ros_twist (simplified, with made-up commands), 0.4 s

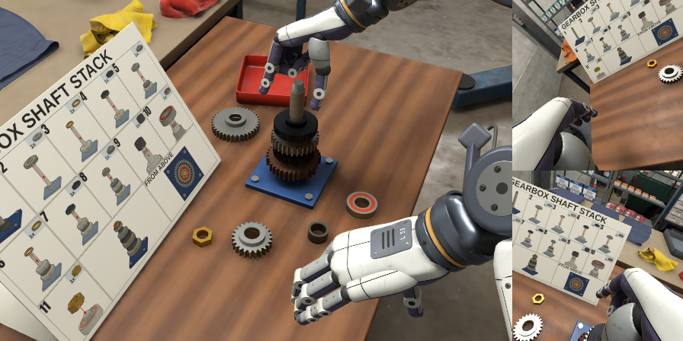R 658 -211 955, 14 28 -95, 96 -29 5, 46, tips 15 4 125, 15 88 128, 6 43 73, -10 41 65, -22 39 59. L 543 121 929, 0 0 -100, -100 0 0, 96, tips 15 12 123, 21 -106 124, 4 -106 125, -13 -107 122, -28 -104 102. Base. Camera 600 469 1435, 11 -72 -69, -99 -16 0

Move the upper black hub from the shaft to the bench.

right_twist: {linear: {x: -0.029, y: -0.115, z: -0.087}, angular: {x: 0.30, y: -0.07, z: -0.36}}
right_gripper: {position: 0.057}
right_thumb: {thumb_x: 0.000, thumb_y: 0.000, thumb_z: 0.000}
right_index: {index_x: 0.000, index_y: 0.000, index_z: 0.000}
right_middle: {middle_x: 0.000, middle_y: 0.000, middle_z: 0.000}
right_ring: {ring_x: 0.000, ring_y: 0.000, ring_z: 0.000}
right_little: {little_x: 0.000, little_y: 0.000, little_z: 0.000}
left_twist: {linear: {x: 0.000, y: 0.000, z: 0.000}, angular: {x: 0.00, y: 0.00, z: 0.00}}
left_gripper: {position: 0.096}
left_thumb: {thumb_x: 0.000, thumb_y: 0.000, thumb_z: 0.000}
left_index: {index_x: 0.000, index_y: 0.000, index_z: 0.000}
left_middle: {middle_x: 0.000, middle_y: 0.000, middle_z: 0.000}
left_ring: {ring_x: 0.000, ring_y: 0.000, ring_z: 0.000}
left_little: {little_x: 0.000, little_y: 0.000, little_z: 0.000}
cmd_vel: {linear: {x: 0.000, y: 0.000}, angular: {z: 0.000}}
